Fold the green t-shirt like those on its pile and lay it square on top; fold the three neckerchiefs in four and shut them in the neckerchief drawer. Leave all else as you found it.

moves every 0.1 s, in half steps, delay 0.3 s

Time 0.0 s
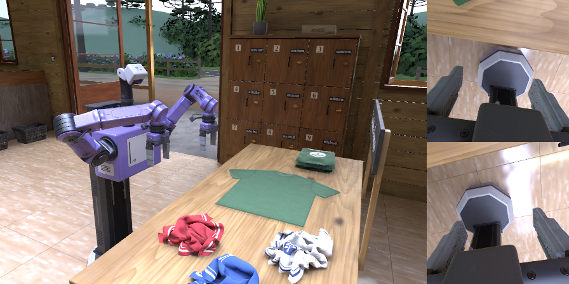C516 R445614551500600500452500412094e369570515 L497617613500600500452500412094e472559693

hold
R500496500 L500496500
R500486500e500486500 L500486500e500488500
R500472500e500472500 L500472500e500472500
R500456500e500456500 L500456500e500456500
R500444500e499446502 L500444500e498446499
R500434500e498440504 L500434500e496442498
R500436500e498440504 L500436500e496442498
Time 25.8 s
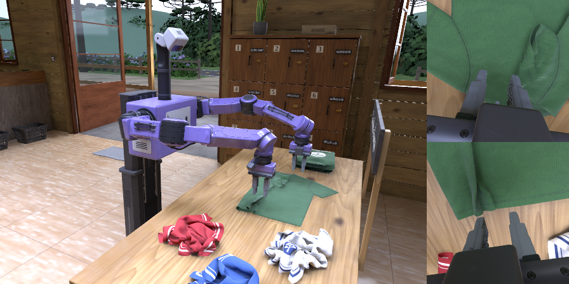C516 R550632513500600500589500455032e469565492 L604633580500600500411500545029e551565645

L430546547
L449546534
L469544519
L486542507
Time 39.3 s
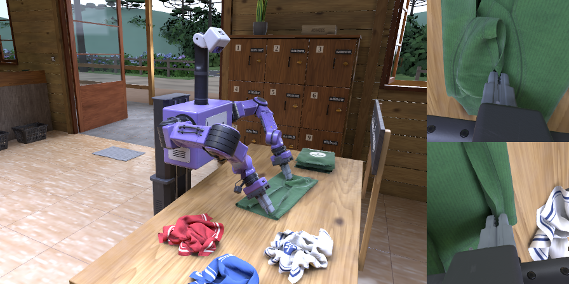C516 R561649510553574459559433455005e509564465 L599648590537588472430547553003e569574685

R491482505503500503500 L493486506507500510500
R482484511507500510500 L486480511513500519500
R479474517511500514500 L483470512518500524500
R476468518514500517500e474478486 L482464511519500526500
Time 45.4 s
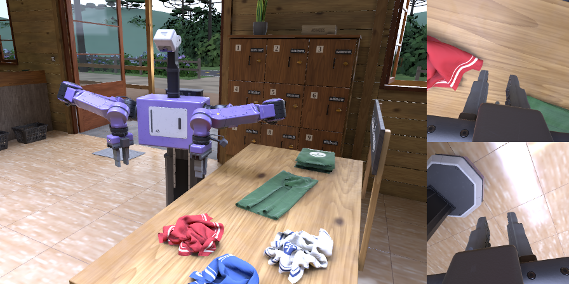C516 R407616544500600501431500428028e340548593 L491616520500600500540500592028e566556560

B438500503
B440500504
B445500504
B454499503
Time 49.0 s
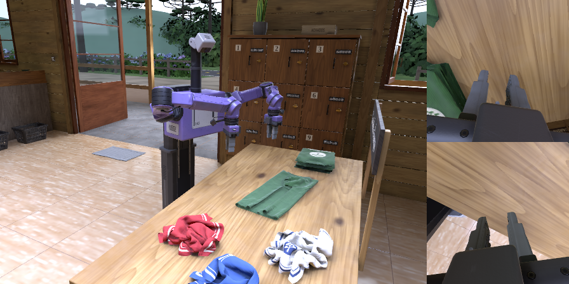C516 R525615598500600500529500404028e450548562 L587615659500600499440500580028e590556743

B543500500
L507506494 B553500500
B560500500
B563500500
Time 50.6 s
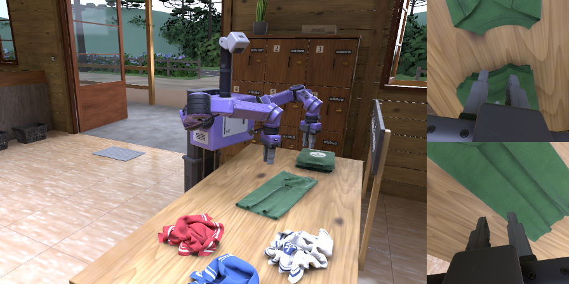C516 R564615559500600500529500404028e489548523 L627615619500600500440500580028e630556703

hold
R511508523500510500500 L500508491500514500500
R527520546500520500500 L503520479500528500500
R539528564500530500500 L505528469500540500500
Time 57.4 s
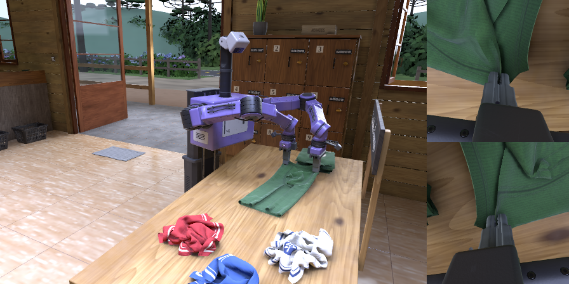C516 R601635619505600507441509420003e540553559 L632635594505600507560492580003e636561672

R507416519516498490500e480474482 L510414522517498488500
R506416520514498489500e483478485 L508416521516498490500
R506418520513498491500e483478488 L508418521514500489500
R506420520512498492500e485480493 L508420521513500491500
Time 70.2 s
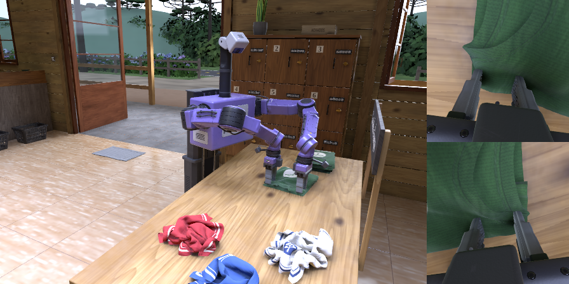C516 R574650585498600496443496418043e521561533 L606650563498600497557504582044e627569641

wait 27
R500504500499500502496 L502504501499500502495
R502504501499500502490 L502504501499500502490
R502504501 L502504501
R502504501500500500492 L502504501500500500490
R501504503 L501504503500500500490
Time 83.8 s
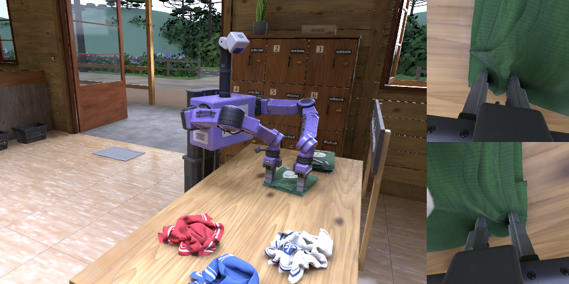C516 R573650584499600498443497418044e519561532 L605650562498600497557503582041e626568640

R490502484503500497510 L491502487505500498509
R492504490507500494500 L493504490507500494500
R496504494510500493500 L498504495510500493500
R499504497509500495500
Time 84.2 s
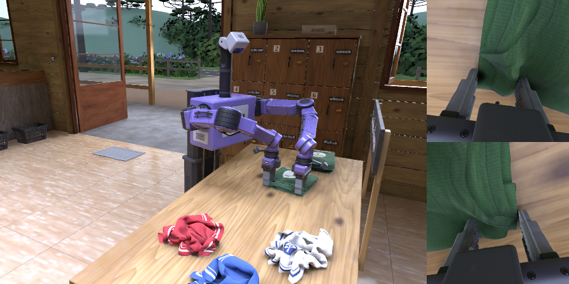C516 R572650581500600499443499418067e516561530 L604650560499600499557501582062e625568638

L501502498506500496500
hold
L500500500
hold
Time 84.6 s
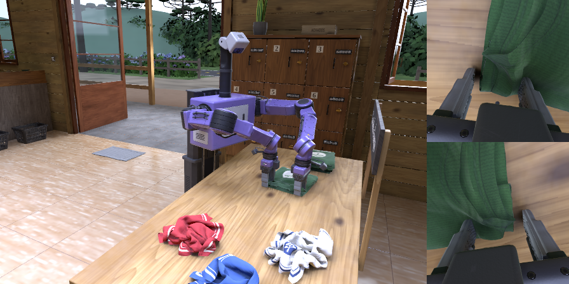C516 R571651580503600504443505418068e512563527 L603651559503600504557495582062e621568633

hold
R500502500501500498500
R500504500507500494500 L500504500507500494500
R500506500513500491500 L502506501513500491500
R501506503513500491500 L501506503516500490500
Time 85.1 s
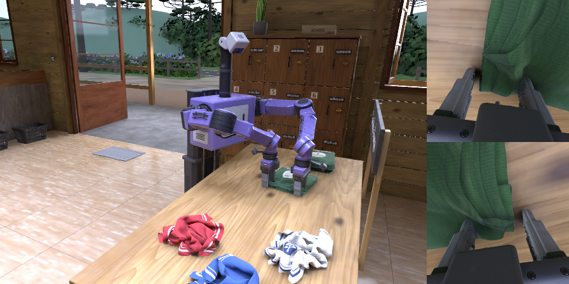C516 R571651580503600504443505418068e511563527 L603651559503600504557495582062e621568633

R504504506511500494491 L504504506512500492492
R507502510509500495500 L507502510510500493500
R509502513508500497483e495518496 L508500510507500494492
R511502514507500494500 L508500510507500494500
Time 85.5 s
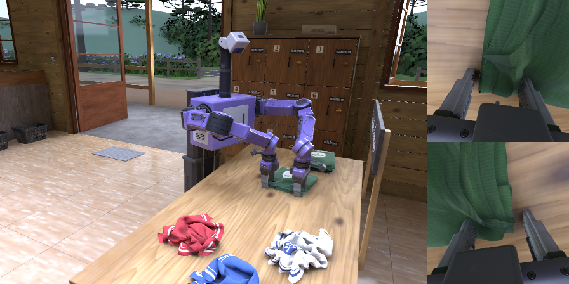C516 R571651580508599510444513418067e508565524 L603651559508599512556486581055e618567629

R509502513507500494490 L508500510507500494490e499506497
R508502512510500492500 L508500510510500493490e494504493
R508500512512500492490 L508502510512500492490
R509502513516500490490 L508502512515500491490
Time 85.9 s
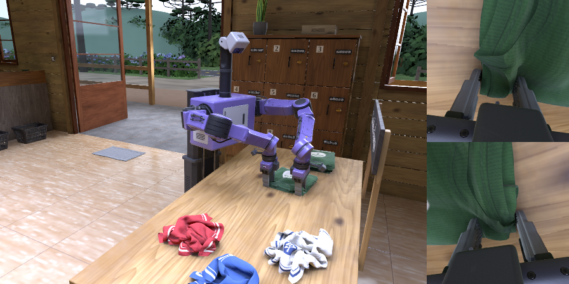C516 R572651582510599514444517419040e507567524 L604651560511598515556482581037e617567628

R508502512518500489490 L508502510518500489492
R508500510523500484490 L507500510522500486500
R509502513525500483490 L507500510523500484490
R509500509520500485490 L507498510517500486490
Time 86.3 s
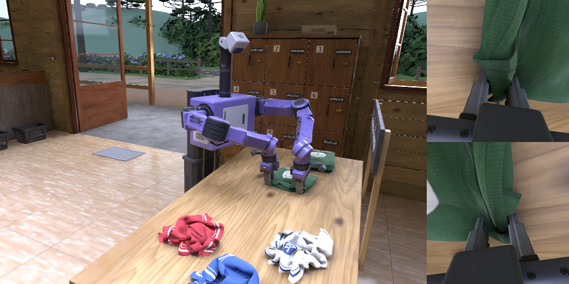C516 R574651584514597521445525420031e505570523 L606651562515596522555474579020e616567627

R507500510513500491490 L506498507510500492500
R506502507506500496490
hold
L504500502
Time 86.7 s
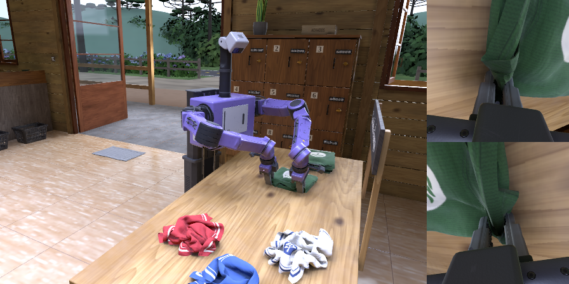C516 R574651585522592532448539424022e499574520 L606651564523592532552461576013e610567622

R502502501500500500493 L502500501500500500494
R500502500500500500493 L500500500500500500494
R500504500500500500494 L500500500500500500495
R500504500499500502494 L502502501500500500495
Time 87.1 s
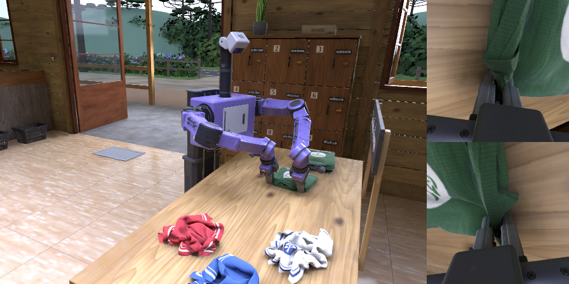C516 R575651586524591533448541425011e498575520 L607651564523591533552459575010e610567621

R498504499499500502495 L500502500500500500495
hold
hold
hold
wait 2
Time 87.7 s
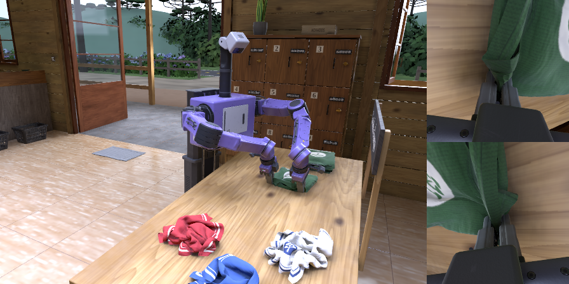C516 R575651586524591533448541425011e498575520 L607651564523591533552459575010e610567621

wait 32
R500494500e498504499 L502492501
R501486503 L503482503
R501478503 L503474503
R502470505 L502470505
R505460509 L505460509
R508450512499500502500 L509450513499500502500e517470521
R510442516 L512442517e521466527
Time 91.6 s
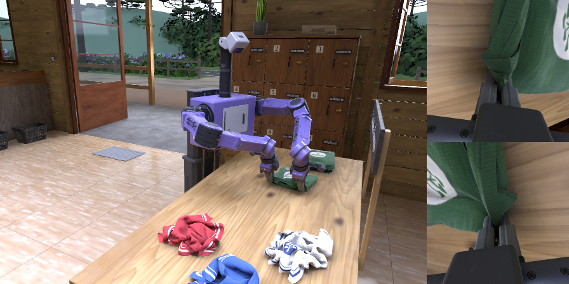C516 R575648587523591533448541425010e498575520 L607648565523591533552459575010e610566622

R511440518497500501500 L512440517497500501500
R513438519497500501500 L511438518497500501500
R511438518497500501500e516468509 L511438518497500501500
R511438518 L511438518
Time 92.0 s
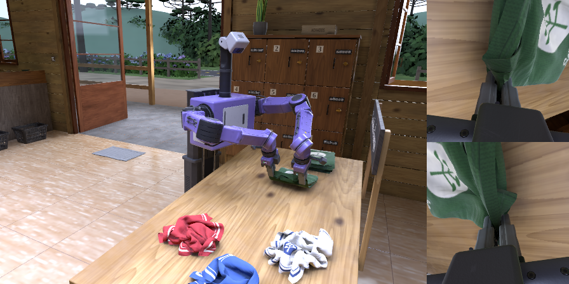C516 R577639589523592533448540425010e500569521 L609639567523592532552461576010e613559626

R510442516499500502500 L512442517499500502500
R508456512499500502500 L508458512499500502500
R504476506
hold
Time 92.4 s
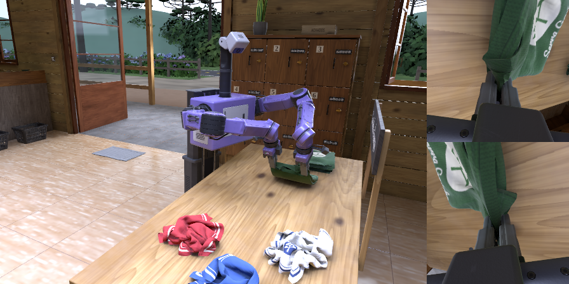C516 R579631591522592532448539424010e502564522 L610630569522593531553462576010e615554630

hold
hold
hold
hold
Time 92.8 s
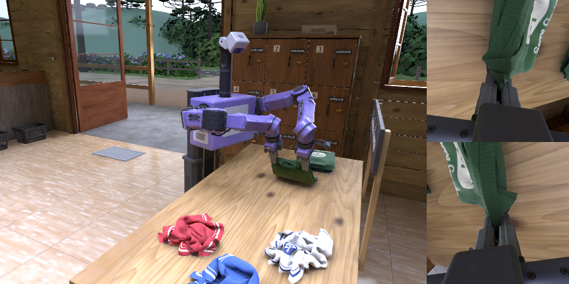C516 R579626592521593531447538424010e503561523 L611626571522593531553463576010e616551632

R501498503 L502496501
R507484510 L505482509
R513468519501502498500 L512466517501502498500
R518454528501504498500e518476513 L517454525503504499500
R520448533501504498500e525476518 L518448528
R522448534503504499500 L517448530503504499500
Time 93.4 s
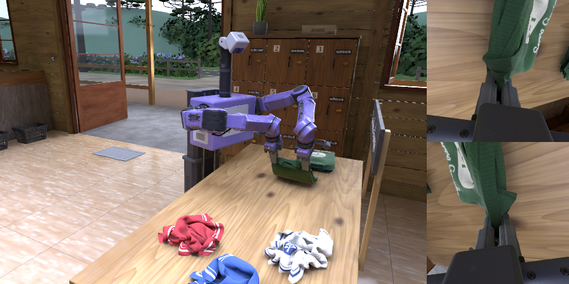C516 R580626593521593531447538424010e504561523 L611626571522593531553463576010e616550633

R523446532503504499500 L518448528
R521448532503504499500 L518448528503504497500e507474532
R521446532503504497500 L518446528
R520446533 L518446528503504497500
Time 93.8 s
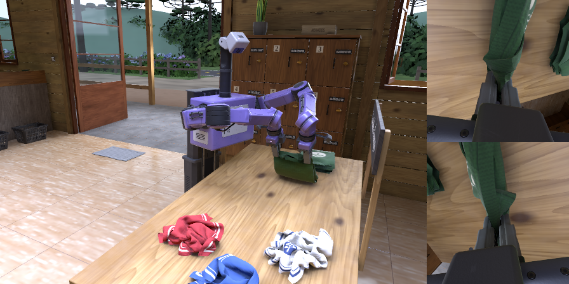C516 R583617598523592531446539425010e508555527 L614617575523592531554462575010e618544639

R522446534503504497500e520472523 L518446528503504499500
R522446534503506497500e522476523 L518446528503506497500
R524446535503508497500e522478523 L518446528505506498500
R524446535503508497500 L516446527505508498500
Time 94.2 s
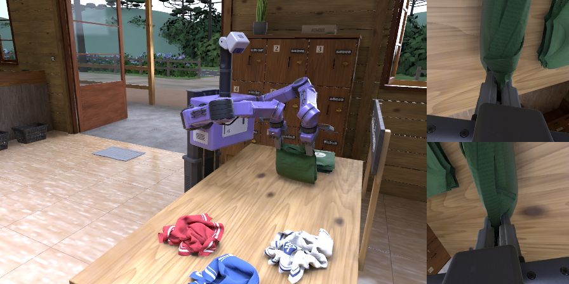C516 R586610602524592532445540427010e511552529 L617610579524592531555460573010e619541643

R524446535503508497500 L516446527505508498500
R524446535504508495500 L516446527504508495500
R524444535504510495500 L517446525504508495500
R523446537504510495500e517472530 L516444527504510495500
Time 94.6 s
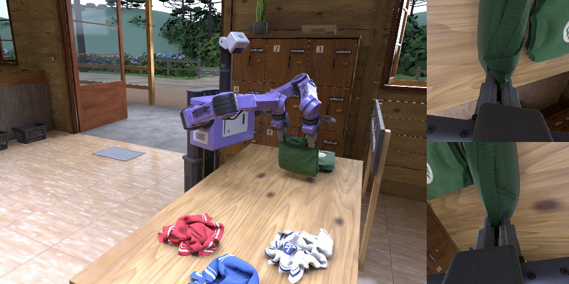C516 R590601608526591532443542429010e514547533 L620601584526591532557458571010e619536648

R523444537504510495500e517476530 L516446527503510497500
R525446538504508495500 L516446527503510497500
R524448535506508496500 L517448525503508497500
R517462525503506497500 L511462518
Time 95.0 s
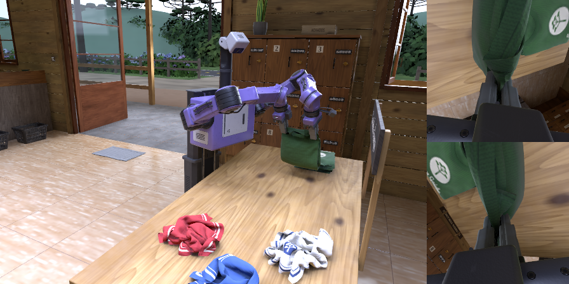C516 R594591614530590533440545434010e518541539 L623591588530590533560455567010e617531654

hold
L503492503503502499500
hold
hold
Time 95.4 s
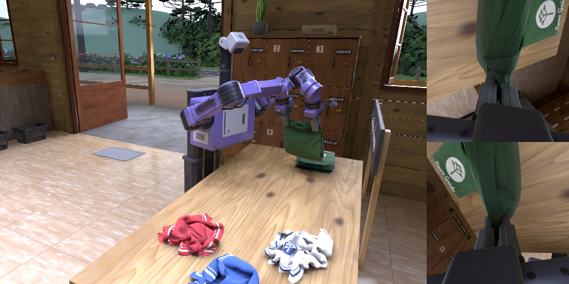C516 R598584619533588533438547437010e519539542 L626584592532589532562454564010e617528657

hold
B500500502
B500500510
B500500524
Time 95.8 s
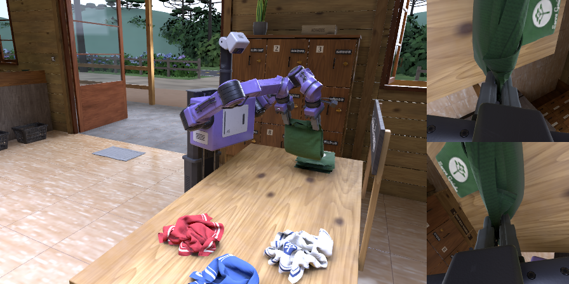C516 R598583620533588533438547437010e520538543 L626583592533588533562453563010e616528657

B500500539
R502500505 L502500505 B500500552
B500500562
B500500570
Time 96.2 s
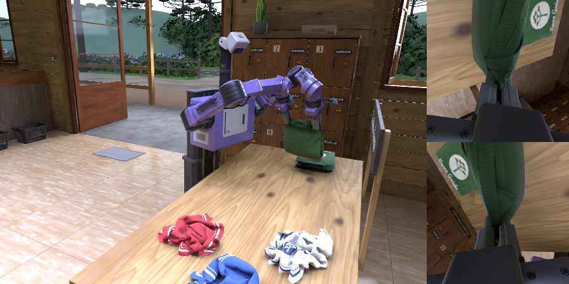C516 R599583622533588534440547435010e523538543 L627583596532588534560453564010e616528661

L499498502 B500500574
B500500575
B500500573
R500498500500498500500 L500500500501498498500 B500500568
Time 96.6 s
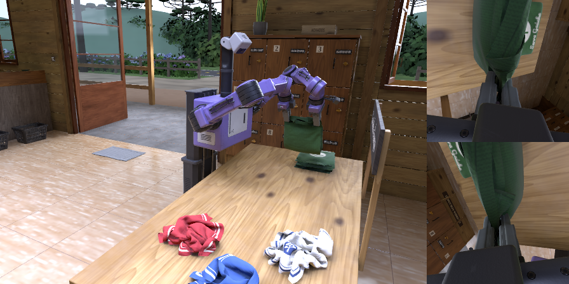C516 R602583641525588540454547425010e546538549 L635583621524588540546453575010e610528685

B500500560
B500500548
R499500497 L499498497 B500500535
L500498496500500500500 B500500520
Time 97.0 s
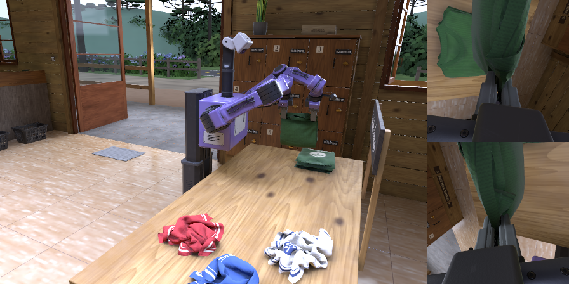C516 R601583661516588544471547417010e565538559 L638583648516588544529453583009e600528704

hold
R500500496 L500500496
hold
hold
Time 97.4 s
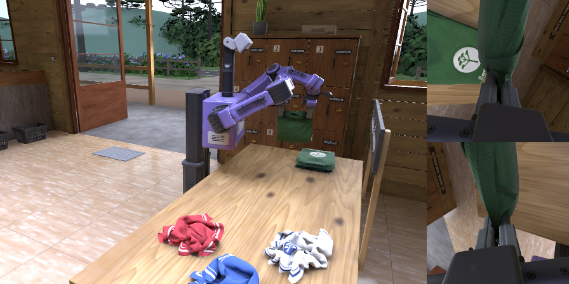C516 R599583669511588546479547414010e571538563 L637583660512588545521453586009e596528710

hold
hold
hold
hold
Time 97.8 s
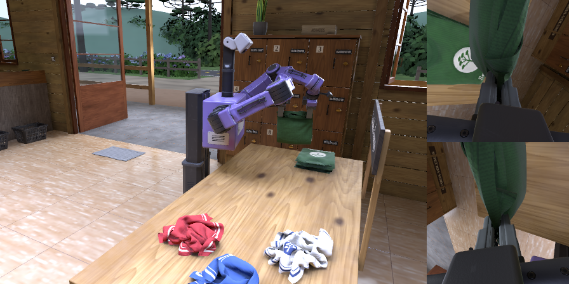C516 R600583668511588546479547414010e571538563 L637583659512588545522453586009e596528710

hold
hold
hold
hold
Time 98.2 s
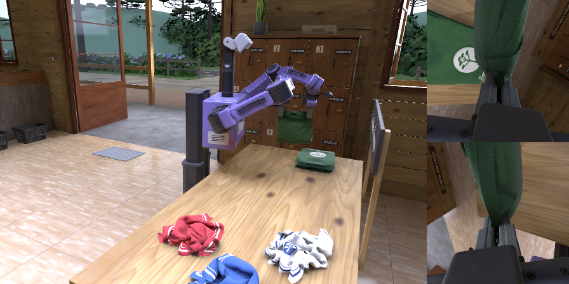C516 R600583669511588546479547414010e571538563 L637583659512588545522453586009e596528710

hold
hold
hold
hold
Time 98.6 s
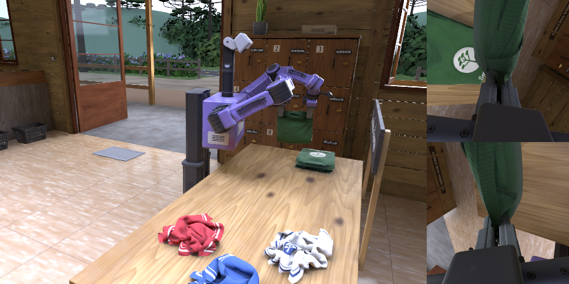C516 R600583669511588546479547414010e571538563 L637583659512588545522453586009e596528710

hold
hold
hold
hold
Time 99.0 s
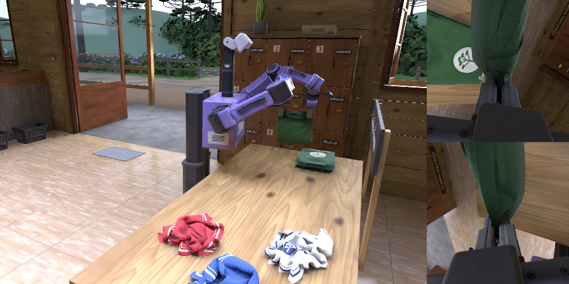C516 R600583669511588546479547414010e571538563 L637583659512588545522453586009e596528710

hold
hold
hold
hold
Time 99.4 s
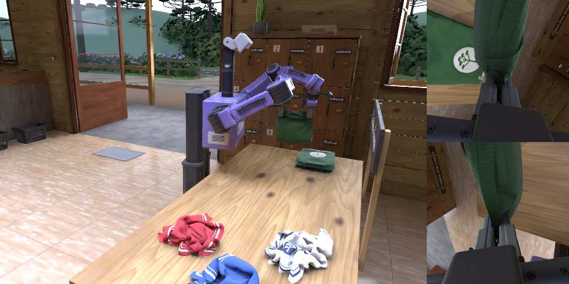C516 R600583669511588546479547414010e571538563 L637583659512588545522453586009e596528710

R519500507503502499500 L518500504496502500500
R537500515505504498500 L535500510494504499500
R553502520505506498500 L550500512491506500500
R557502524506506496500 L557502515489506499500
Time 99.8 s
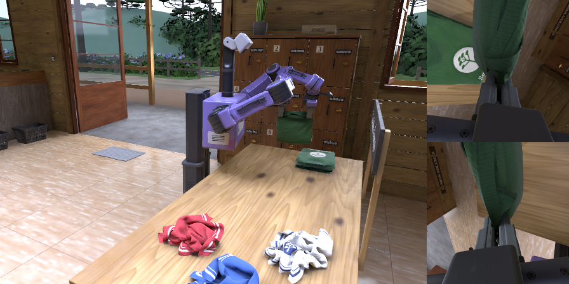C516 R600583669511588546479547414010e571538563 L637583659512588545522453586009e596528710

R558500522508506497500e516518523 L557502515489508499500
R558500522508506497500e516520523 L555500514487508499500
R559500520508506497500e516522523 L554500512487508500500
R558500522508506497500e516520527 L556502512488506501500
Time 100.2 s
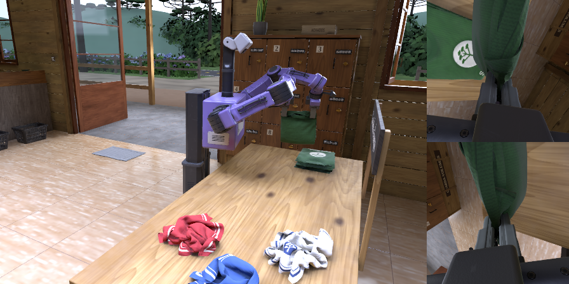C516 R606583671513587547477549416010e572539566 L644583661512590541524457587009e598531712

R560502523508508497500e514518526 L558502513488506501500
R560500523508508497500e513518528 L557502515489506499500
R559500520507508494500e512518527 L555500514487508499500
R558500522509506495500 L553500513487508499500
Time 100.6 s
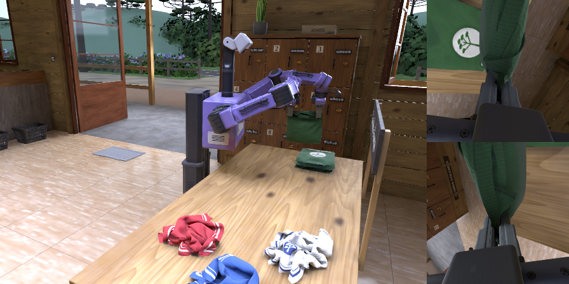C516 R616583674516585550474553419010e575542569 L653583663513593534528463589009e601536715

R558500522509506495500 L556500512489508499500
R558500522508506497500 L556500512489508499500
R559500520508508497500 L556502512489506499500
R559500520508508497500 L556500512487506500500
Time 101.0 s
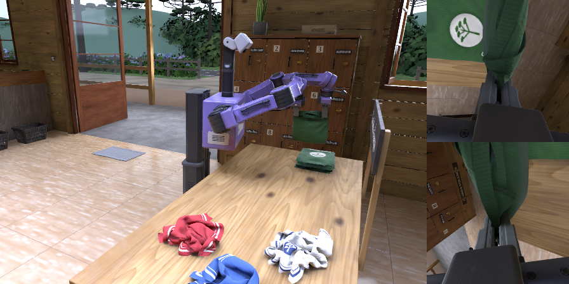C516 R626584678520583553472556422010e577545574 L662584665514595528532469590009e603540716

R558500522508508497500 L555500514487508500500
R558500522508508497500 L556500512487508500500
R560500523508508497500e507526543 L556500512489508499500e515526483
R556500521506506496500e506528545 L552500511489506499500
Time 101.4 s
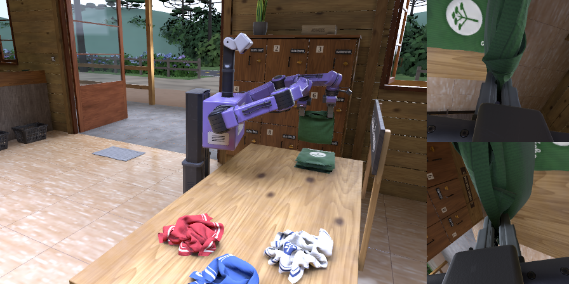C516 R636584682523580556470560426010e579549582 L672584667515597520536476590009e606545714

R539500516506504496500 L538500509
hold
R507498503 L505500503498502499500
L500498500
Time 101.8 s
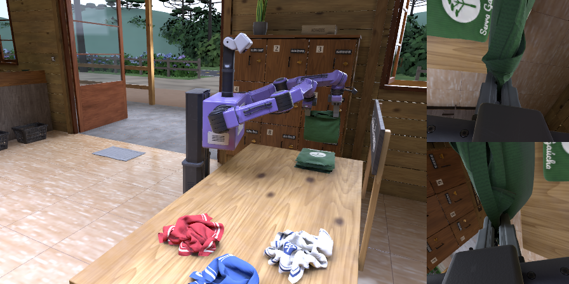C516 R646584685526578558468563430010e580553589 L681584669515598513540482590009e608549711

hold
R500500500500502500500
hold
hold
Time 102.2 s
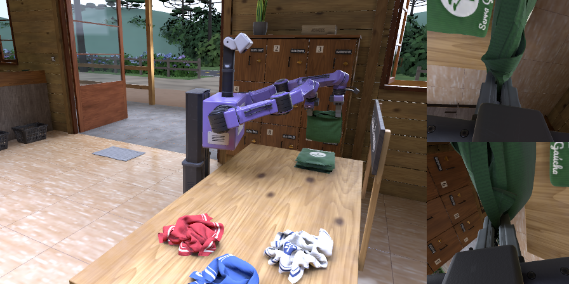C516 R648584686527577558468564431010e580554589 L683584669515598512541482590009e608549711

R498498499
hold
hold
R500498500 L499498497
